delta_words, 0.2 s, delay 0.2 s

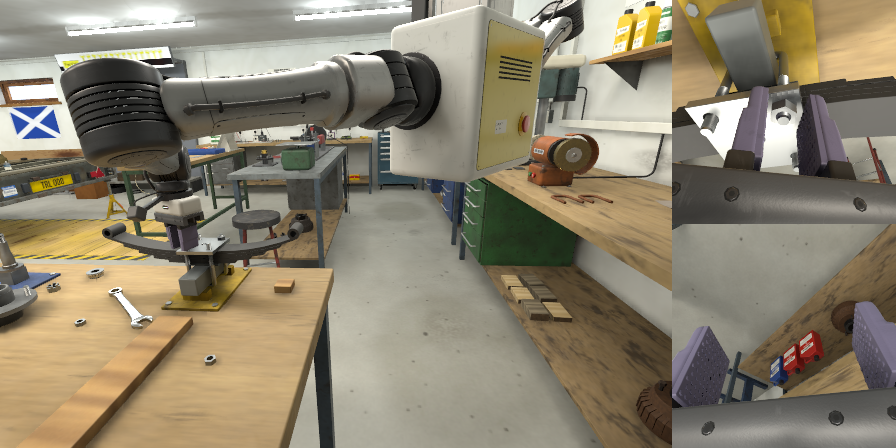R 381 47 1228, 0 100 0, 72 0 69, 94. L -346 253 701, 0 100 0, -87 0 49, 25. Base. Camera 383, -1 30 95, 100 4 0

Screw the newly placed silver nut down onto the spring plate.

R right 0 L right 0 tipaway 0 close 25
